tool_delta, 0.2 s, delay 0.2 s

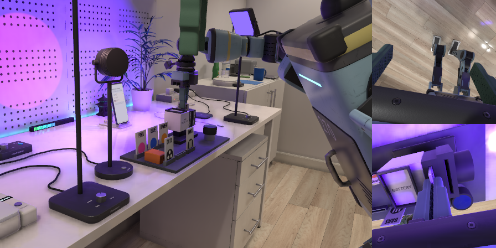R 3 245 1220, -1 100 1, 48 0 88, 2. L 10 11 446, 0 100 0, 10 0 99, 110. Base. Camera 380, 1 25 97, 100 -5 0

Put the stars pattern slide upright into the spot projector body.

R500499502500500500513 L500500500 B500500500
